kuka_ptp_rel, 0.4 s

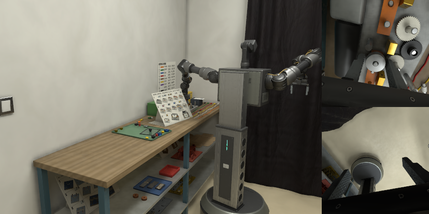R joints 124 28 -123 90 -74 29 148, 569 -274 256, 0 0 -100, 0 -100 0, 110. L joints -8 106 -36 86 -46 19 -74, 274 739 55, 0 0 -100, 30 -95 0, 46. Torso joints 761. Base. Camera -1934 -895 612, 73 65 -20, 66 -75 0

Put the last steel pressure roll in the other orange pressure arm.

R: PTP_REL {A1 0.00, A2 0.10, A3 -0.01, A4 0.07, A5 0.03, A6 -0.04, A7 -0.01}
L: PTP_REL {A1 4.28, A2 5.62, A3 -3.33, A4 3.04, A5 -0.44, A6 3.61, A7 0.94}
L: GRIP(54.5)
